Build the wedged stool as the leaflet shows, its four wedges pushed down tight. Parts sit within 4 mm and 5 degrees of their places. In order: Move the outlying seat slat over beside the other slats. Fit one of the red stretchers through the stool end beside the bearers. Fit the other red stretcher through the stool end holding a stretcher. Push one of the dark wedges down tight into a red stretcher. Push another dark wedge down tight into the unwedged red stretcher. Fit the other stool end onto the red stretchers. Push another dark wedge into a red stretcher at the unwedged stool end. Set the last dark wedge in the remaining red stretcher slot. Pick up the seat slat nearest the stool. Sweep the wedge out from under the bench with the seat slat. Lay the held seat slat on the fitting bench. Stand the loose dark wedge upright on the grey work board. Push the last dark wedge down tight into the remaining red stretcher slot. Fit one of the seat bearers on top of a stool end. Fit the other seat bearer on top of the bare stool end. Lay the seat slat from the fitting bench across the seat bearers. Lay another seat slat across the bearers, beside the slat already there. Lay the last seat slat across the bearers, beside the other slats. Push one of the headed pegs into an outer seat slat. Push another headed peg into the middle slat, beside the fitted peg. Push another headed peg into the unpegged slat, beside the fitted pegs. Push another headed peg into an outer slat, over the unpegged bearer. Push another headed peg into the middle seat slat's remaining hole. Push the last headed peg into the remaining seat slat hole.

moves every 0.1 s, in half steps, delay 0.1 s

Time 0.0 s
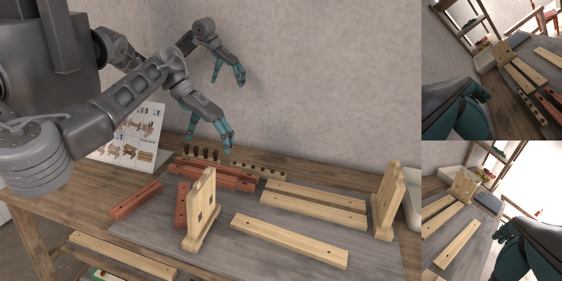C529 R497589415500600500592500462096t515488623i521606624m504606625r487607622e429558346 L516586527499600500408499539096t515512623i521394624m504394625r487393622e432591573

hold
R500496500 L500496500
R500488500e500488500 L500488500e500488500
R500476500e500476500 L500478500e498476499
R500466500e500464500 L500466500e498464499
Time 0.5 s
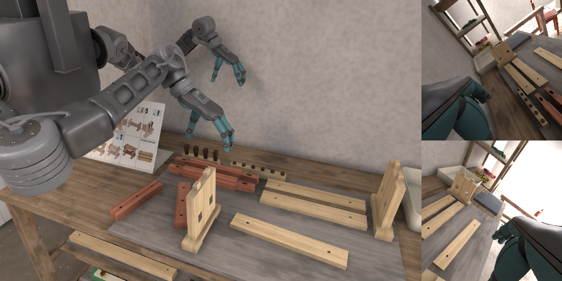C529 R497586415500600500592500462096t515488623i521606624m504606625r487607622e429555346 L516584527499600500408499539096t515512623i521394624m504394625r487393622e432588573

R500458500e500458500 L500458500e500458500
R500448500e502452501 L500446500e506452502
R500448500e502454501 L500448500e506454502
R500454500e500458500 L500454500e504458501
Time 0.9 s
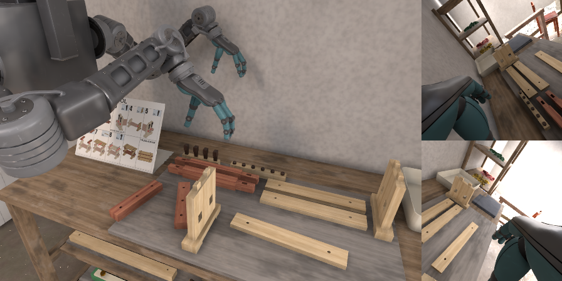C529 R497575415500600500592500462096t515488623i521606624m504606625r487607622e429546346 L516572527499600500408499539096t515512623i521394624m504394625r487393622e432579573

R500462500e500462500 L500462500e500460500
R500460500e500460500 L500460500e500460500
R500462500e500460500 L500462500e498460499
R500458500e500458500 L500458500e500458500
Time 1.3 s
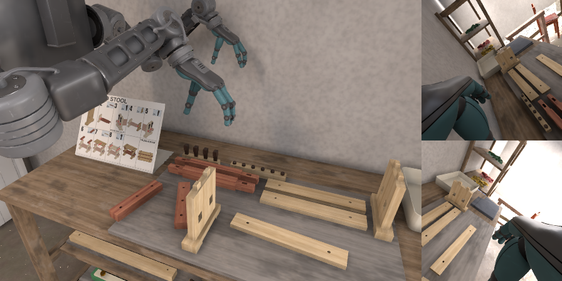C529 R497567415500600500592500462096t515488623i521606624m504606625r487607622e429537346 L516565527499600500408499539096t515512623i521394624m504394625r487393622e433570573

R500460500e500460500 L500460500e498460499
R500458500e500458500 L502458501e500458500
R500458500e500458500 L500458500e500458500
R500456500e500458500 L500456500e500458500
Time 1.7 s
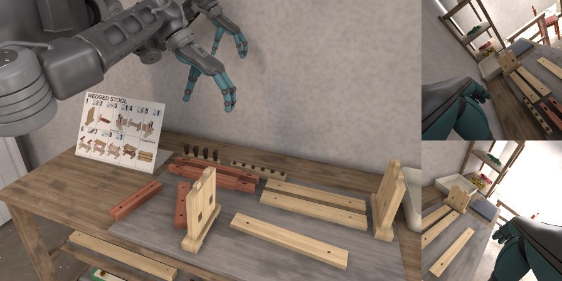C529 R497559415500600500592500462096t515488623i521606624m504606625r487607622e429528346 L516556527499600500408499539096t515512623i521394624m504394625r487393622e433562573

R500458500e500458500 L500458500e500458500
R500460500e500458500 L500460500e498458499
R500458500e500456500 L500458500e500456500
R500458500e500456500 L500458500e500458500
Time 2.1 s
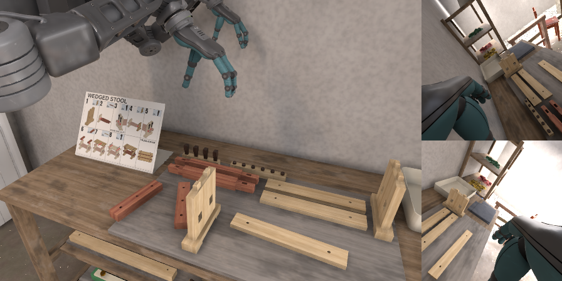C529 R497549415500600500592500462096t515488623i521606624m504606625r487607622e429520346 L516546527499600500408499539096t515512623i521394624m504394625r487393622e433553573

R500460500e500460500 L500460500e500460500
R500462500e500462500 L500462500e498460499
R500466500e500462500 L500466500e494462498
R500476500e498468499 L500476500e492470497
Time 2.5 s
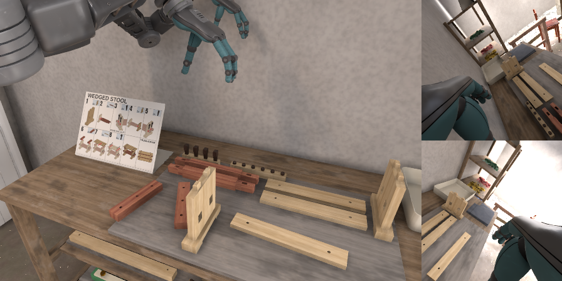C529 R497542415500600500592500462096t515488623i521606624m504606625r487607622e429511346 L516539527499600500408499539096t515512623i521394624m504394625r487393622e432544573

R500488500 L500488500
hold
hold
L500498500
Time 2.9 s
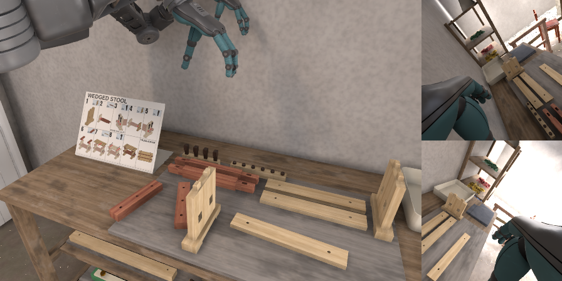C529 R497540415500600500592500462096t515488623i521606624m504606625r487607622e429509346 L516538527499600500408499539096t515512623i521394624m504394625r487393622e432542573

hold
hold
L494512487
L487530472
L479552452
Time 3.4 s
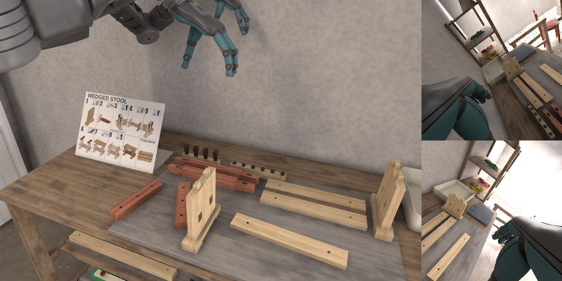C529 R497540415500600500592500462096t515488623i521606624m504606625r487607622e429509346 L515539526499600500408499539096t515512623i521394624m504394625r487393622e430544572

L474568437
L469578429
L468580424
L469578427
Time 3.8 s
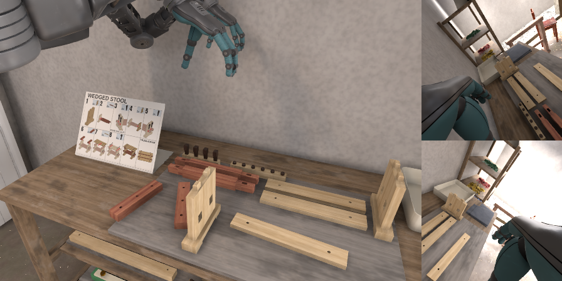C529 R497540415500600500592500462096t515488623i521606624m504606625r487607622e429509346 L510554512499600500408499539096t515512623i521394624m504394625r487393622e424549570

L472572432
L476560444
L482544457
R500500500 L490526475
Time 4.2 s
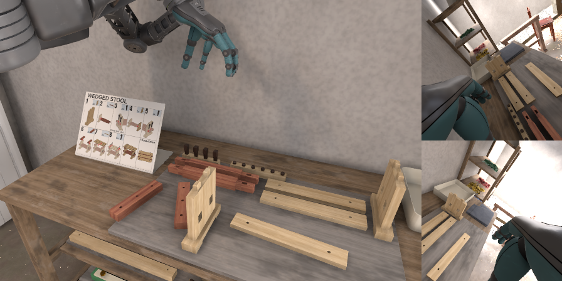C529 R497540415500600500592500462096t515488623i521606624m504606625r487607622e429509346 L504568499499600500408499539096t515512623i521394624m504394625r487393622e421552568

hold
hold
hold
hold
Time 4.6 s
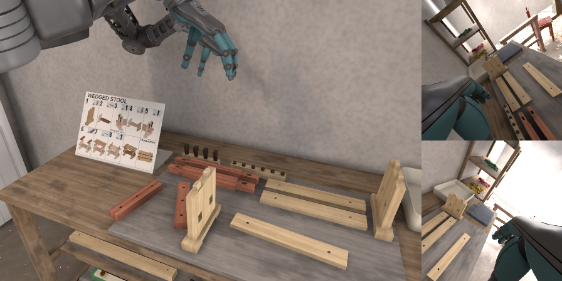C529 R497540415500600500592500462096t515488623i521606624m504606625r487607622e429509346 L503570497499600500408499539096t515512623i521394624m504394625r487393622e421552567

B501500503
B504500509
B508500517
B512500525
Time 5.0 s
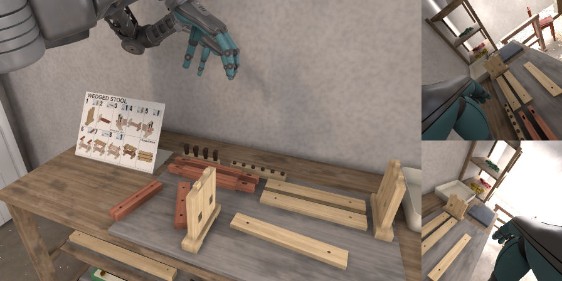C529 R500540417500600500593500464096t515488623i521606624m504606625r487607622e433509346 L504570500499600500407499537096t515512623i521394624m504394625r487393622e420552568

B516499534
B519499542
B523499549
B527497555
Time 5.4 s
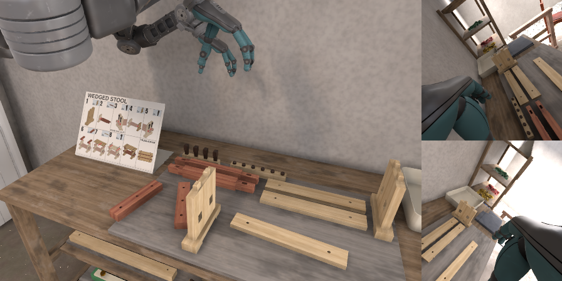C529 R510540428500600500597500475096t515488623i521606624m504606625r487607622e452509350 L505570511499600500403499526096t515512623i521394624m504394625r487393622e413552569

B531495561
B534494567
B537491573
B539488577
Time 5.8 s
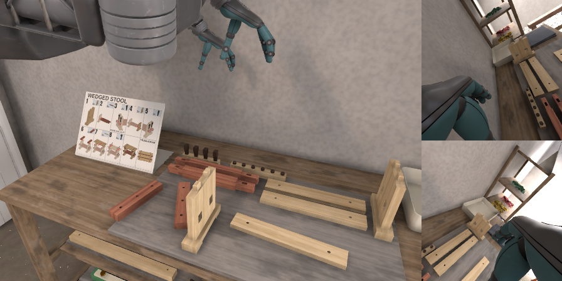C529 R525540446500600500600500494096t515488623i521606624m504606625r487607622e483509359 L504570527499600500400499507096t515512623i521394624m504394625r487393622e403552566

B541486580
B543483583
B543479585
B542476586
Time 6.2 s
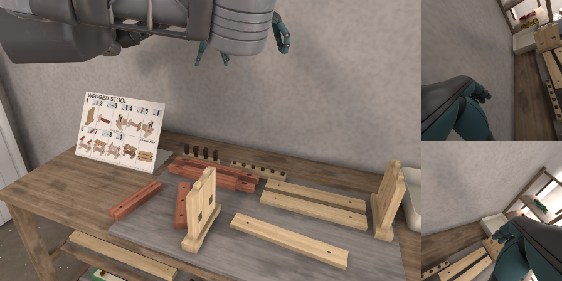C529 R539540469500600500598500518096t515488623i521606624m504606625r487607622e519509374 L499570541500600500401499483096t515512623i521394624m504394625r487393622e392552556

B540474586
B538471586
B536469584
B533469582
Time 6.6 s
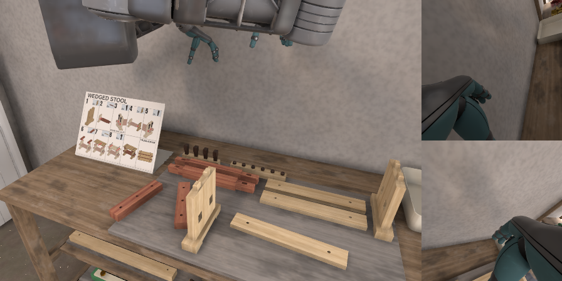C529 R546540489500600500591500542096t515488623i521606624m504606625r487607622e550509393 L489570550500600499409499459096t515512623i521394624m504394625r487393622e382552537

B529468579
L498500499 B525468576
B522470571
B519472565
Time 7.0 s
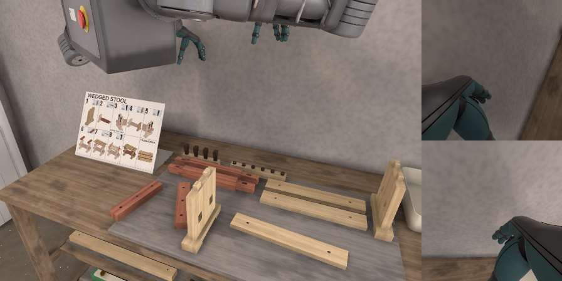C529 R546540506500600500579500561096t515488623i521606624m504606625r487607622e571509412 L477570552500600499420499440096t515512623i521394624m504394625r487393622e375552516

B515474559
B512476553
B509479547
B507483539
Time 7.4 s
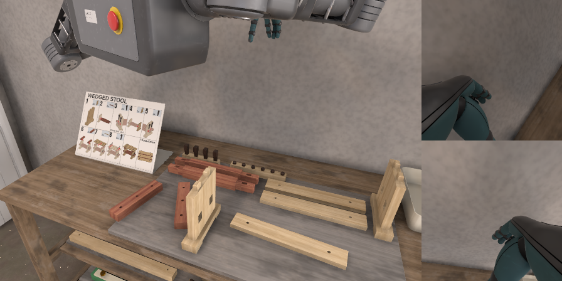C529 R542540515500600500569500573096t515488623i521606624m504606625r487607622e582509427 L467570550500600499431499428096t515512623i521394624m504394625r487393622e372552498

B505487531
B504490523
B502493515
B501497507
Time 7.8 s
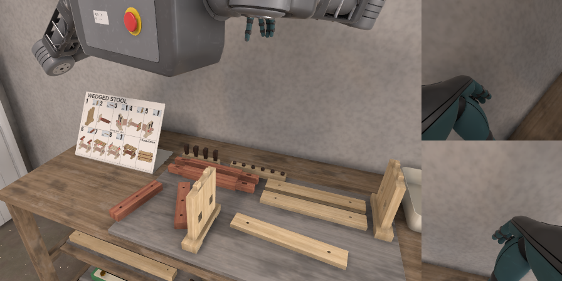C529 R539540519500600500563500578096t515488623i521606624m504606625r487607622e586509433 L462570548500600499436499423096t515512623i521394624m504394625r487393622e371552489

hold
hold
hold
hold
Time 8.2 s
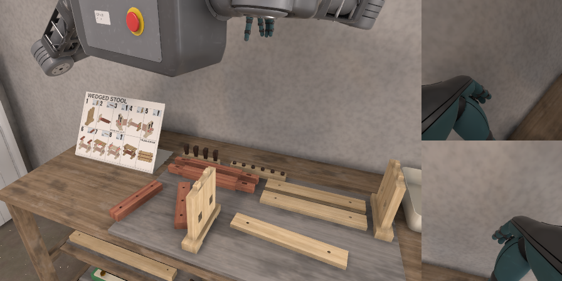C529 R539540519500600500563500578096t515488623i521606624m504606625r487607622e586509434 L462570548500600499436499423096t515512623i521394624m504394625r487393622e371552489

hold
hold
Ri501500500r500494501
Ri502500500m501500500r500467498
Rm502500500r502438474
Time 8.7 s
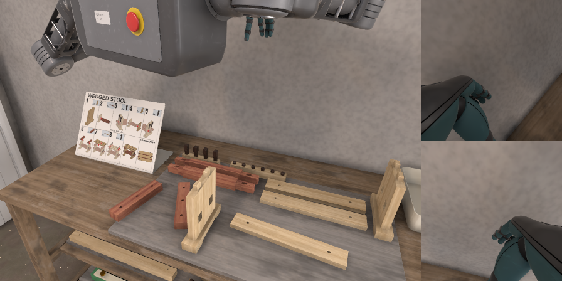C529 R539540519500600500563500578096t515488623i522605624m504606625r487596623e586509434 L462570548500600499436499423096t515512623i521394624m504394625r487393622e371552489

Ri502500500m502500500r502444453
Rr504469450
Rr502492472
hold
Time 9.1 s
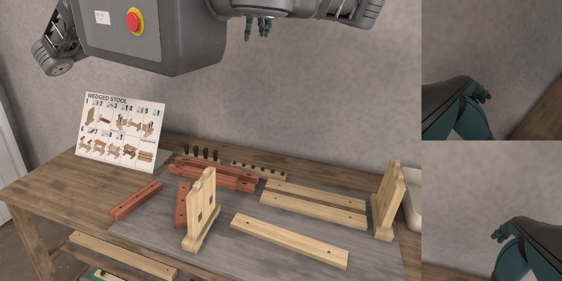C529 R539540519500600500563500578096t515488623i524605624m506606625r490540571e586509434 L462570548500600499436499423096t515512623i521394624m504394625r487393622e371552489

Rr500500495
R500506494t500510501i500486501m500489500
R504522478t500512501i500485501m500488500
R506542460500498500500t500513501i500487500m500488500
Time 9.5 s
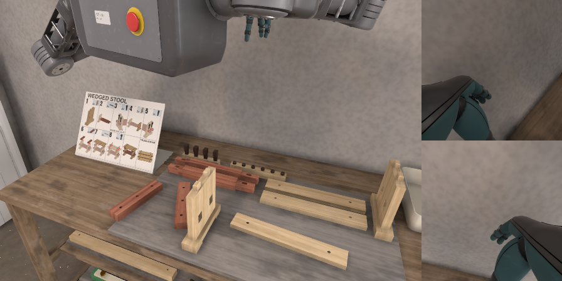C529 R539542517500600500563500578085t515496624i524594626m506598625r490540567e587510432 L462570548500600499436499423096t515512623i521394624m504394625r487393622e371552489

R508558443500496500500t500505500i500496500m500495500
R510570431500496500500t500505500m500495500
R511578423500496500500t500505500i500498500m500498500r500500499
R513582419498496499500t500516500i499492500m500493499r500500498e528530425
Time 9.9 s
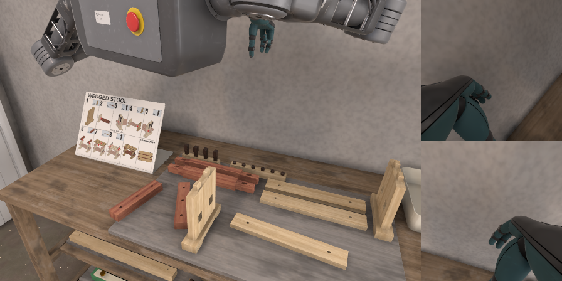C529 R542556503500600500561500580071t515503624i524589626m506591625r490540566e593518420 L462570548500600499436499423096t515512623i521394624m504394625r487393622e371552489

R512582421500496500500t500506500i500498500m500497500r500500499e524526424
R512582421500496500500t500497500i500502500m500499500r500500501e521526420
R513582419500496500500r500500501e515526418
R513580419498496499500e511522417
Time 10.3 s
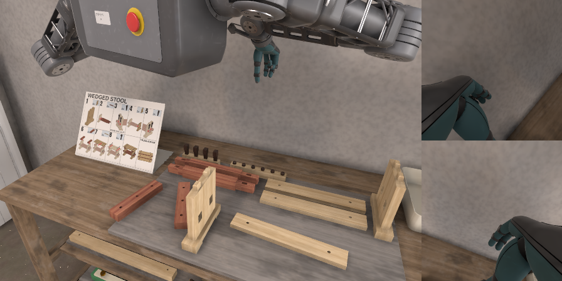C529 R544573487500600501558500581067t515506625i524588626m506589625r490540566e597523403 L461570548500600499436499423096t515512623i521394624m504394625r487393622e371552489

R513582419498496499500e507520417
R513582419500496500500e503516416
R513582419500496500500e501512415
R513580419500496500500
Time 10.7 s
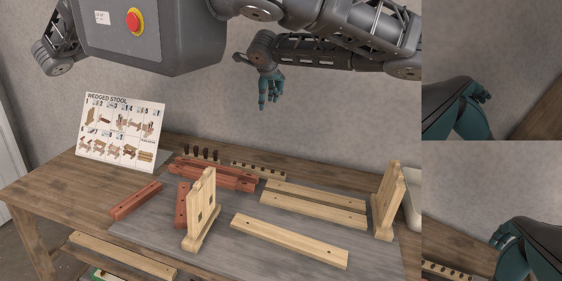C529 R547592468500600500555500583069t515504624i524589625m506589625r490540566e598527385 L462570548500600499436499423096t515512623i521394624m504394625r487393622e371552489

R511582419500496500500
R511582419498496499500
R513582419498496499500
R515582420500496500500
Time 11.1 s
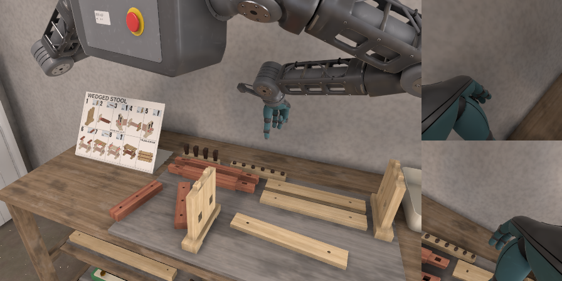C529 R549607453501600500553500585069t515504624i524589625m506589625r490540566e596528369 L462570548500600499436499423096t515512623i521394624m504394625r487393622e371552489

R513582418500496500500e489492443
R513580419500496500500
R512580421500496500500
R511582419499496502500
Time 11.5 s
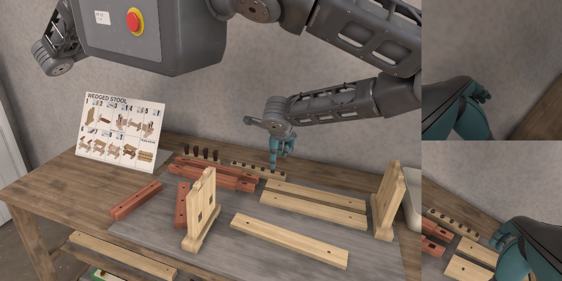C529 R552624437500600500551500586069t515504624i524589625m506589625r490540566e593527358 L462570548500600499436499423096t515512623i521394624m504394625r487393622e371552489

R511582419499496502500
R515580420500496500500
R513580419500496500500e490510488
R511576423500496500500
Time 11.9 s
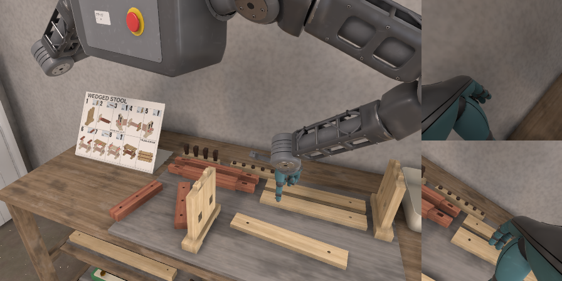C529 R554641419500600500548500587069t515504624i524589625m506589625r490540566e590529353 L462570548500600499436499423096t515512623i521394624m504394625r487393622e371552489

R512566434500496500500
R507554445
R506538462500498500500
R504522478
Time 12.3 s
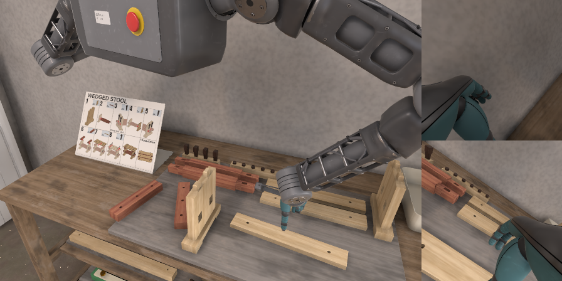C529 R556653408500600500546500589069t515504624i524589625m506589625r490540566e588532352 L462570548500600499436499423096t515512623i521394624m504394625r487393622e371552489

R503510491
hold
hold
hold
R499518502
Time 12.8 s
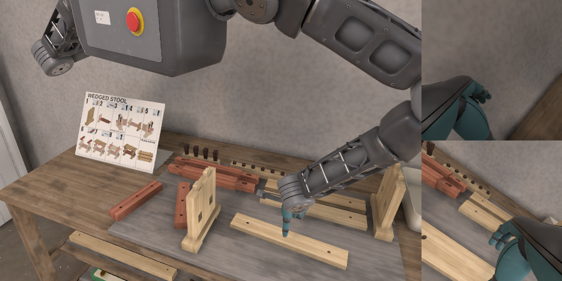C529 R556654407500600500546500589069t515504624i524589625m506589625r490540566e588532352 L462570548500600499436499423096t515512623i521394624m504394625r487393622e371552489

R500538504
R499546504
R501542503
R500538500
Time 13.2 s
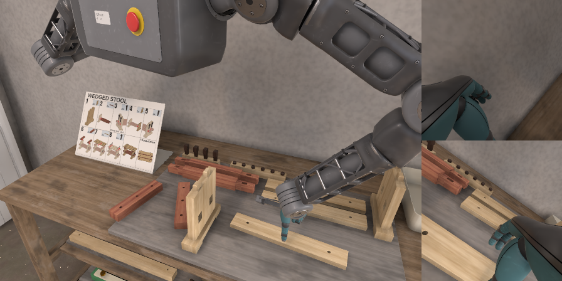C529 R556661407500600500546500589069t515504624i524589625m506589625r490540566e586538355 L461570548500600499436499423096t515512623i521394624m504394625r487393622e371552489

R499534502e494524521
R500530500
R502526501t500505500i500495500m500495500
R501516498
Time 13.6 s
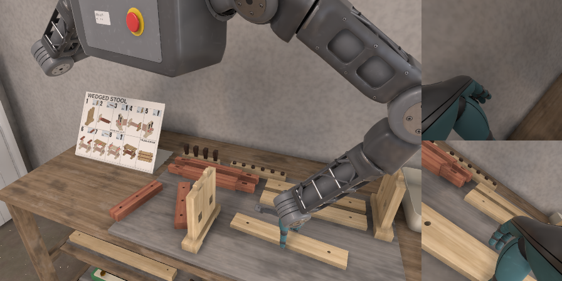C529 R557668408500600500546500589069t515504624i524589625m506589625r490540566e584543359 L462570548500600499436499423096t515512623i521394624m504394625r487393622e371552489

R500508500t500505500m500495500
Rt500505500i500495500m500495500
Ri500495500
Rm500495500
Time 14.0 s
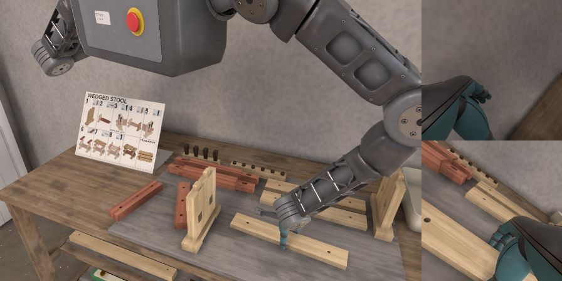C529 R557669408500600501546500589060t515507624i524583625m506583625r490540566e584544359 L462570548500600499436499423096t515512623i521394624m504394625r487393622e371552489

Rt500505500i500495500m500495500
Rm500495500
Rt500505500i500495500m500495500
R499504497498500499500t500501500i500495500m501500500
Ri500495500
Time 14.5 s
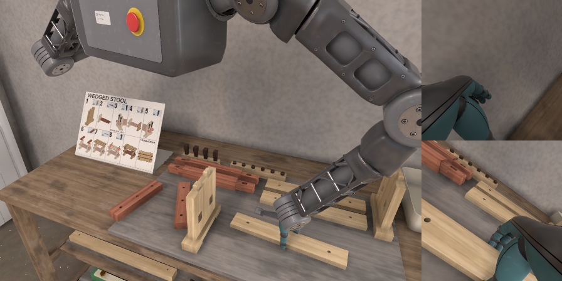C529 R557669408500600501546499589057t515508624i524581626m506579625r490540566e584544359 L462570548500600499436499423096t515512623i521394624m504394625r487393622e371552489

Rm500501500
R497502497i500495500
R497492497t500501500
R497478497i500495500
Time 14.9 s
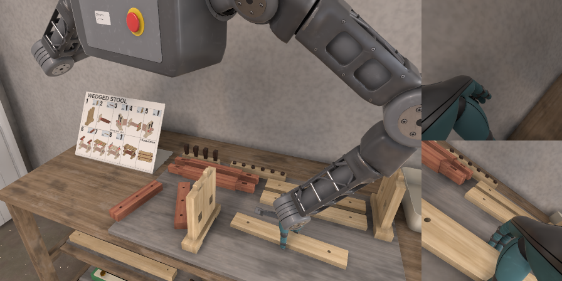C529 R556669408500600500546500589056t515508624i524579626m506580625r490540566e584543359 L462570548500600499436499423096t515512623i521394624m504394625r487393622e371552489

R501462498t500508500i499498500m500497500
R502454501t501516499i499495499m500493499r500500497
R500454500t501518498i499493498m500491498
R499460502t501516497i499491498m500490498r500500497
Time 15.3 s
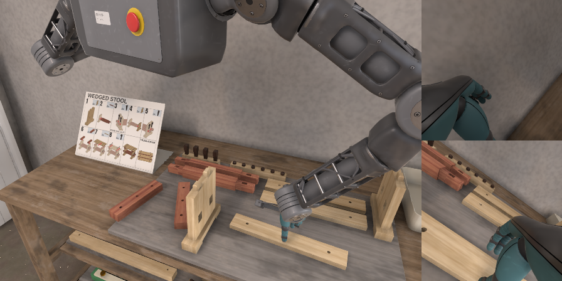C529 R556660407500600500546500589037t516521624i523573625m506574624r490540564e587537355 L462570548500600499436499423096t515512623i521394624m504394625r487393622e371552489

R500476500t499501501i500497501m500497501r500500502
Rt499498502i501499502m500498502
Rt499498502i501499501m500498502
R500500500t500503500i500495500m500496500
